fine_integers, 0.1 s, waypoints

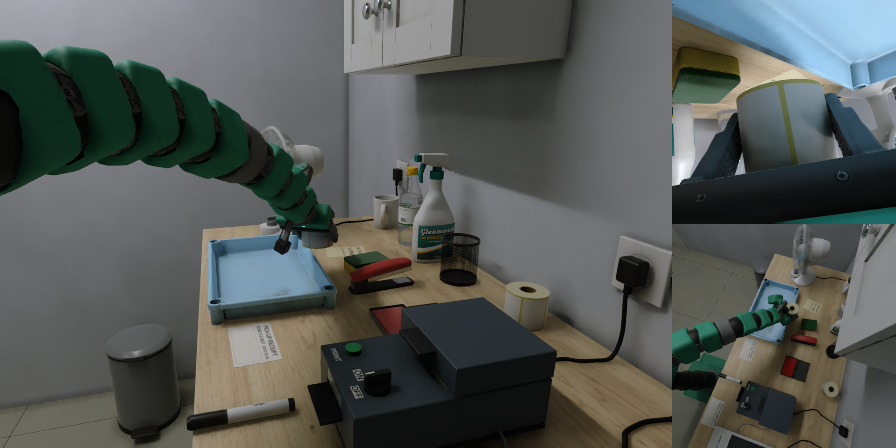R 615 590 95, 42 64 -64, -84 54 0, 71. Camera 402 -339 400, 26 93 -28, 96 -27 -1
61487,59030,9512,-11169,20390,5152,7063

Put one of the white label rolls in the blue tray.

51348,67348,7361,-13897,18977,6585,6067
